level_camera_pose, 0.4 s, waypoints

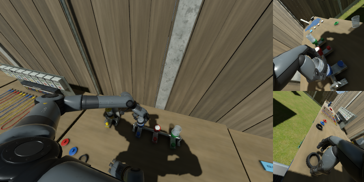R -107 728 59, -1 100 0, -88 -1 47, 69, tips 16 4 123, 27 89 125, 6 90 125, -16 90 121. L 29 625 351, 1 100 -1, -96 1 27, 53, tips 17 -13 123, 27 -82 125, 6 -83 125, -15 -76 121. Base. Camera 777, 0 68 73, 100 0 0
R473682265499600500412499547069t500500500i500500500m500500500r500500500 L507656338501600499404501527053t500500500i500500500m500500500r500500500 B500500500

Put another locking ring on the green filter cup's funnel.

Ri500501500r500499500 L507662338501600499404501527038t501485498i499509499m500508499
